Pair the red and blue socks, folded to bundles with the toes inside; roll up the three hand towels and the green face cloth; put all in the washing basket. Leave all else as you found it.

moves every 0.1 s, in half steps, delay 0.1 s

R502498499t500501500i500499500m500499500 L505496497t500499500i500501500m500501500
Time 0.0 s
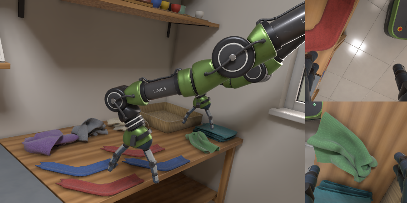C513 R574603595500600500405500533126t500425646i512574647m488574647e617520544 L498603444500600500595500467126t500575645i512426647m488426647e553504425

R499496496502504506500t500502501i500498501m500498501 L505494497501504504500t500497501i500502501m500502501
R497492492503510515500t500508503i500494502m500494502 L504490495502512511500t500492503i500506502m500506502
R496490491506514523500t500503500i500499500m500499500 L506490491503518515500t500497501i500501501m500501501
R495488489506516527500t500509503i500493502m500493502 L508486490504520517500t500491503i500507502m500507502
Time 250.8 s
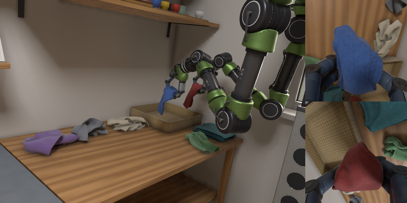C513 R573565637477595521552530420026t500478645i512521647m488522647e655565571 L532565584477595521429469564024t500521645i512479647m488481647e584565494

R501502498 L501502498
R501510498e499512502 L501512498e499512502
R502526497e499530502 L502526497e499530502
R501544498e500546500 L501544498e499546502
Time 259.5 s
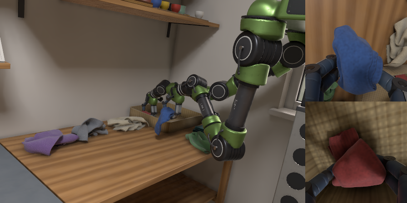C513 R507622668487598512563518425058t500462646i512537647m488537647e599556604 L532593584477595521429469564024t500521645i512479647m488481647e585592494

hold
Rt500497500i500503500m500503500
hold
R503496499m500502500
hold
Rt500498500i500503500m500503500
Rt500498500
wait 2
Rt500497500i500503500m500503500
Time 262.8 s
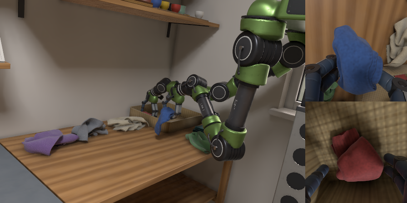C513 R507618668487598512563518425097t500442646i512556647m488557647e600558603 L532593584477595521429469564024t500521645i512479647m488481647e585592494

R506464499
R512450500501502503500
R519436503503504507500
R526424505506506509500
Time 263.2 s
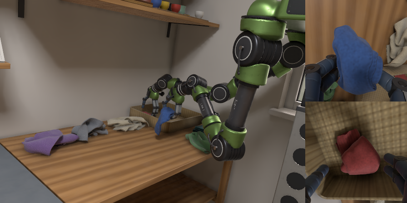C513 R508612668487598512563518424097t500442646i512556647m488557647e601559603 L532593584477595521429469564024t500521645i512479647m488481647e585592494

R528426504506506509500
R521446501
R512472500
hold
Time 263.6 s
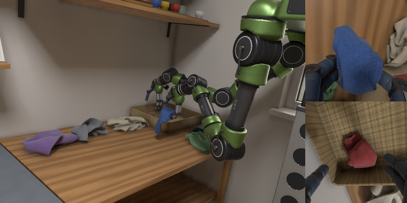C513 R512600669482597516560524423097t500442646i512556647m488557647e605564601 L532593584477595521429469564024t500521645i512479647m488481647e585592494

hold
hold
hold
hold
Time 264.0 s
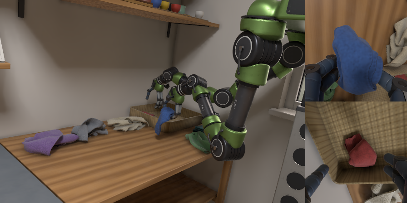C513 R512599669483597516559523423097t500442646i512556647m488557647e605564601 L532593584477595521429469564024t500521645i512479647m488481647e585592494

hold
R529486502500504500500t500502500i500498500m500498500 L502486501
R559476504499508502500t500504500i500497500m500497500 L502474501
R580468508497510501500t500502500i500498500m500498500 L501464503
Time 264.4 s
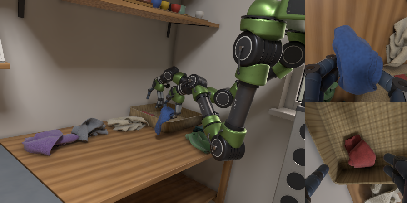C513 R514598669483597516559524422096t500443646i512555647m488556647e606564601 L532592584478595521429469564024t500521645i512479647m488481647e584592494

R589464509497510501500t500504500i500497500m500496500 L502462504
R589464509496510500500t500504500i500496500m500496500 L501460503
R587464508496512500500 L501460503
R586464507496512500500t500504500i500496500m500496500 L501462503
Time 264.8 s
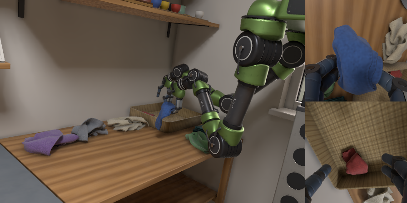C513 R529592671483597516553522419087t500447646i512552647m488552647e613571600 L532585585477595521429469564024t500521645i512479647m488481647e583591498

R587464508497512498500t500504500i500496500m500496500 L501462503
R588468504497512498500t500504500i500496500m500496500 L501464503
R588470499496510500500t500504500i500496500m500496500 L501466506499500502500
R588478485497508498500t500504500i500496500m500496500 L502474511
